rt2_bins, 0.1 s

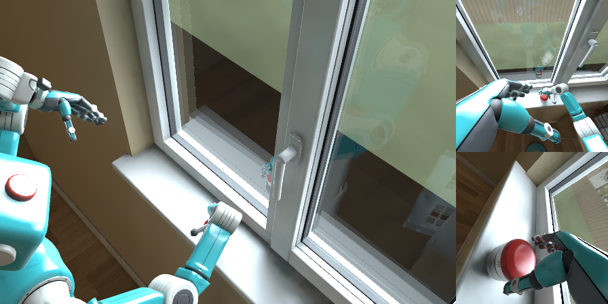R 444 -63 1297, 0 0 -100, 50 86 0, 63, tips 10 -8 81, 14 70 82, 3 70 82, -8 70 80, -18 68 68. L 244 44 1709, 5 -74 -67, -92 -30 26, 63, tips 10 8 81, 14 -69 82, 3 -70 83, -8 -70 80, -19 -69 68. Camera 24 -555 2308, 46 48 -75, 73 -69 0

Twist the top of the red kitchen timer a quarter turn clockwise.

0 128 128 124 128 128 128 0 128 128 128 128 128 128 128 128 128 128 128 128 128 128 128 128 128 128 128 128 128 0 128 128 128 128 128 128 128 128 128 128 128 128 128 128 128
